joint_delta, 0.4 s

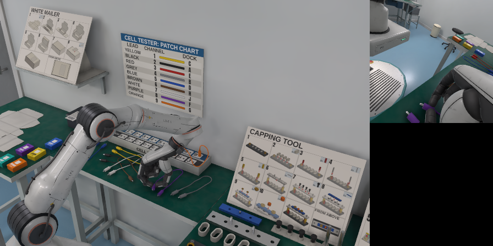R joints 32 39 80 -120 -116 90, 501 -215 7, -23 -2 -97, -10 99 0, 0, tips 24 52 154, 27 79 156, 9 64 90, -14 60 80, -31 60 72. Torso joints 380. Base. Camera -620 -691 983, 83 26 -49, 29 -96 -1

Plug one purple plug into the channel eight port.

R500484489522462531500t501510496i501491495m500500500r499502499l501499501
